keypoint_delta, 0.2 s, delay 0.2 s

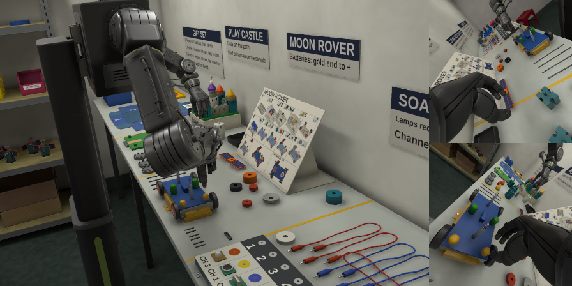R -84 542 1126, 0 100 0, -12 0 99, 21, tips 13 23 104, 20 56 105, 5 56 105, -9 34 55, -18 33 50. L -108 469 1607, 0 100 0, -53 0 85, 26, tips 12 -20 104, 20 -58 105, 5 -58 105, -8 -34 55, -18 -33 50. Base. Camera 1451, -3 35 94, 100 9 0

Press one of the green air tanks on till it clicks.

R500472500499499500499499500t500501500i500500500m500499500l500500500 L500500500t500501500i500500500m500500500r500500500l500500500 B500500500
